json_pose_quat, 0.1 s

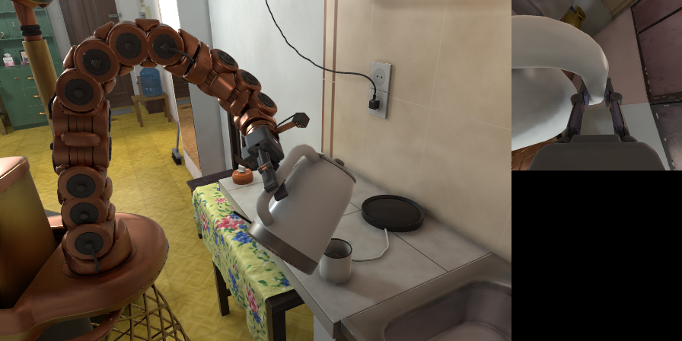R 500 -181 1183, 11 -93 -36, -51 -36 78, 21. Camera 462 -745 1489, 1 90 -43, 100 -4 -6
{"arm": {"position": [0.500, -0.181, 1.183], "rotation": [0.532, 0.802, -0.188, 0.195], "gripper": 0.021}}

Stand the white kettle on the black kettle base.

{"arm": {"position": [0.530, -0.162, 1.193], "rotation": [0.478, 0.817, -0.203, 0.250], "gripper": 0.000}}
